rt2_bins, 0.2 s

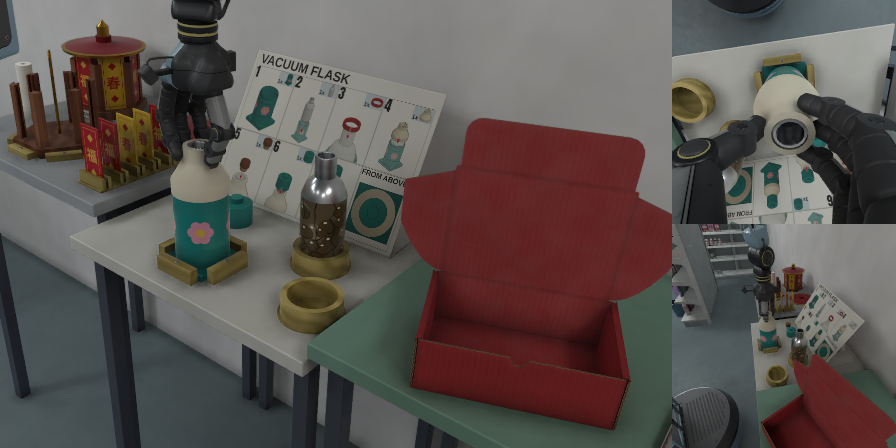R 605 -88 178, 0 1 -100, 53 85 0, 46, tips 0 -30 175, 30 22 176, 0 40 178, -30 24 177. Camera -378 -562 622, 86 21 -47, 27 -96 6

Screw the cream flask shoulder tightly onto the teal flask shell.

0 127 129 128 127 128 50 202 128 128 128 128 128 128 128 128 128 128 128 128
